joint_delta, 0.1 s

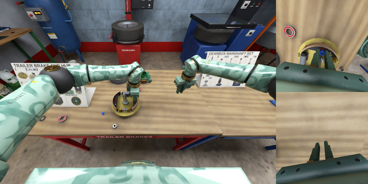R joints 89 43 -102 81 -118 87 4, 535 -283 107, 0 0 -100, 16 -99 0, 16. L joints 85 10 -98 77 -126 94 -48, 491 19 99, 0 1 -100, -100 -2 0, 17. Torso joints 371. Base. Head 0 50. Camera 132 0 583, 64 0 -77, 0 -100 0

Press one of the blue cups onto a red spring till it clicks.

L491499497495497492502483 B500500500
